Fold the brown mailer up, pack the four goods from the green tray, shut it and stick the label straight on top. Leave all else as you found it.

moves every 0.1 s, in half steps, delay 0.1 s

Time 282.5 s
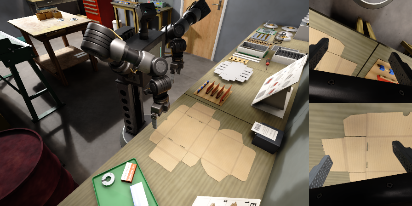C542 R506658392500600500544500590110e451556393 L534653481500600500544500590110e569562529

hold
R500496500 L500496500
R500484500e500484500 L500484500e500484500
R500466500e500466500 L500466500e500466500
R499450502e500452500 L500450500e500450500
R499440502e496446505 L499440502e499444504
R499440502e496448505 L499440502e499446504
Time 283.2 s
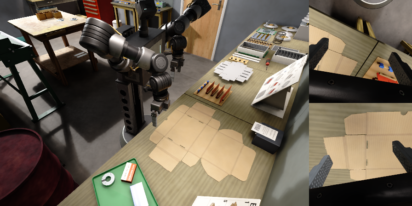C542 R506651392500600500544500590110e450549393 L534646480500600500543500590110e568554530

R500446500e497450503 L499446502e500450503
R500450500e500452500 L502452501e500452500
R501454498e503452500 L502454501e500452500
R500454500e501452498 L500454500e500452500
R502454501e501452498 L500454500e501452498
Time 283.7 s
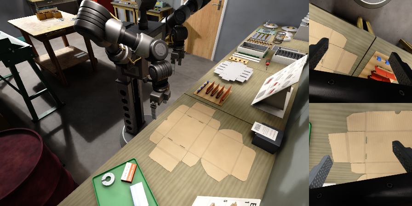C542 R506639392500600500544500590110e450537394 L534633481500600500543500590110e568542530

R500458503e503454497 L500458500e501456496
R500466500e505460494 L500466500e502462494
hold
hold
hold
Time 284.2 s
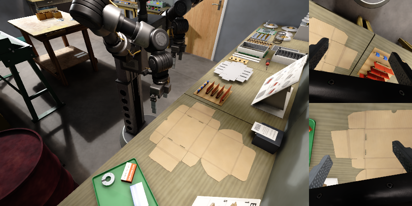C542 R506631392500600500544500590110e451530393 L534626481500600500544500590110e569535529

hold
hold
hold
B497500500
B490500500
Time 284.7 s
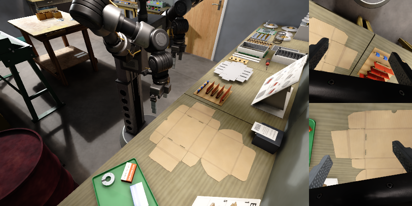C542 R506632392500600500544500590110e451530393 L534626481500600500543500590110e568535529

B478500500
B466500500
B455500500
B445500500
B438500500
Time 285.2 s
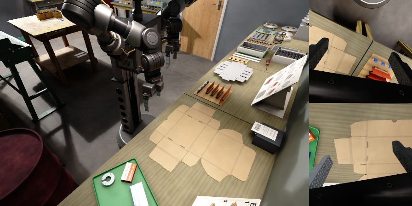C542 R493632399500600500544500590110e434530401 L520626487500600500543500590110e552535537

B433500500
B431500500
B429500499
B430500499
B434500500
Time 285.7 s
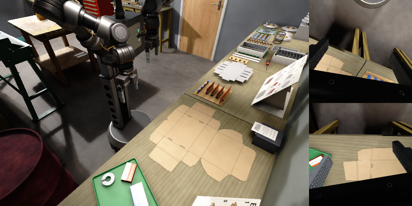C542 R461632414500600500544500590110e402530416 L489626502500600500544500590110e520535552

B441500500
B448500500
R507502498 L507502498 B457500500
B468500500
B480500500
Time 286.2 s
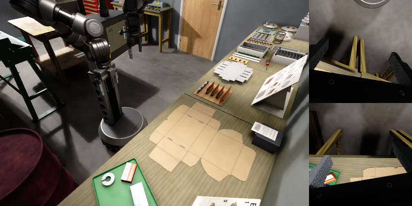C542 R436631426500600500544500590110e380530427 L464626514500600500544500590110e498535563

B492500498
B499500490
B501500475
B500500458
R493498499 L493498499 B500500444
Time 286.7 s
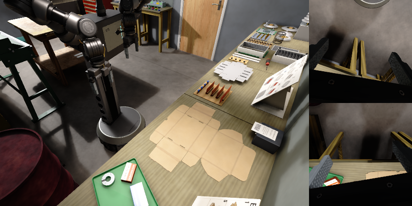C542 R429632426499600500547500588110e370530429 L460626513500600500547500588110e496535558

R487498500 B500500433
B500500428
L501500498 B500500426
B500500430
B500500438
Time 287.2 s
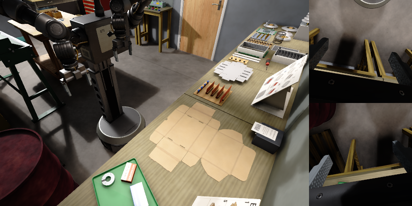C542 R393632422500600500567500574110e338530440 L445626499500600500567500574110e492535534

R500498503 B500500449
B500500463
B500500480
R507500501 B503500494
L506500502 B511500502
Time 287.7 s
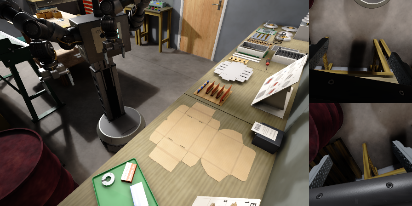C542 R374632425500600500577500564110e324530448 L435626493500600500577500564110e488535523

B522500504
B534500504
B545500505
R504502493 B554500506
B561500507
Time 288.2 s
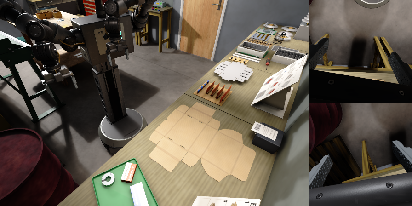C542 R386631413500600500576500565110e338530433 L446626482500600500576500565110e500535511

B566501507
B570501507
B571501506
B570500505
B567500506
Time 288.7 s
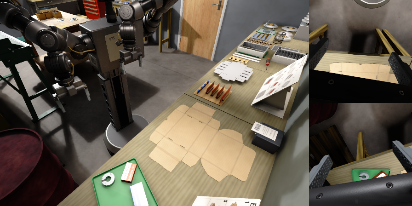C542 R413631386500600500574500567110e364530405 L472626457500600500574500567110e524535487

B564500506
B557501507
B549500506
L500500503 B538500503
B528500502
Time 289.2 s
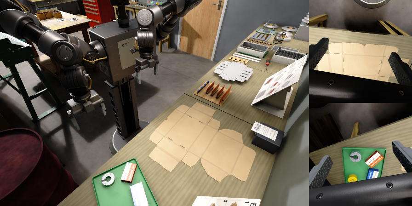C542 R436632363500600500573500568110e385530383 L493626436500600500573500568110e544535468

B517500502
hold
hold
hold
hold
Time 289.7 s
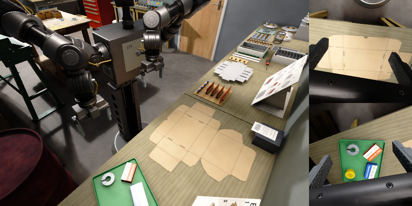C542 R439631360500600500573500569110e388530380 L497626432500600500573500569110e547535465

hold
hold
hold
hold
hold
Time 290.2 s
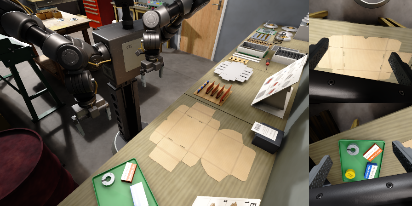C542 R439631359500600500573500568110e388530380 L497626432500600500573500569110e547535465

hold
hold
hold
hold
R498498496500500497500
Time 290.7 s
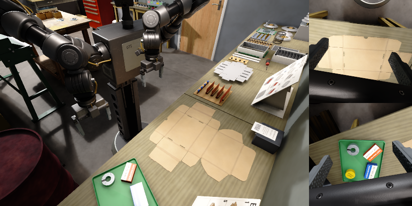C542 R439631360500600500573500568110e388530380 L497626432500600500573500569110e547535465

R495496491499502494500
R491496482499504492500
R488496477499506489500
R484498472501506486500
R481498466501506483500
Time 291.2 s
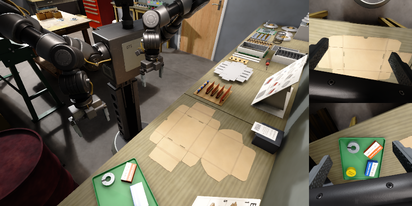C542 R438631356506600500575496567110e380534380 L497626432500600500573500569110e547535465

R479500462502506478500
R478506458500506474500
R476512457502506473500
R477520455501504470500
R482528456503504468500e429594495
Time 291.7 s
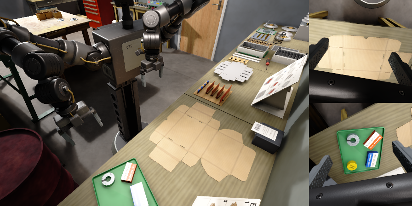C542 R433632347525597501575480563110e363547381 L497626432500600500573500569110e547535465

R490538458503502468500e434610489
R499548460504498467500e446622484
R512558463504494467500e460630480
R530566467505490465500e476640472
R550572474505486465500e498642465
